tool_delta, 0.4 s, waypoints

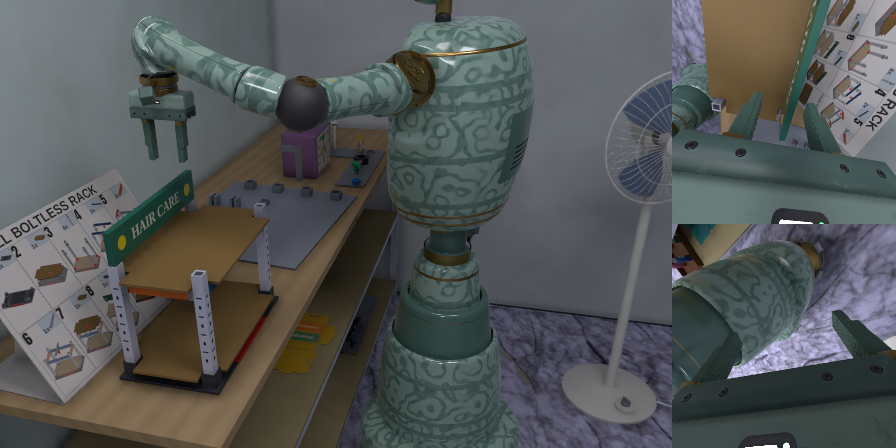R 390 967 1828, -24 87 -43, 43 49 76, 110. L -328 379 1143, -1 100 0, -97 -1 23, 50. Base. Camera 1566, -1 42 91, 100 2 0

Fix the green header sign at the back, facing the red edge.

R500500500 L458475450501500500500 B500500500
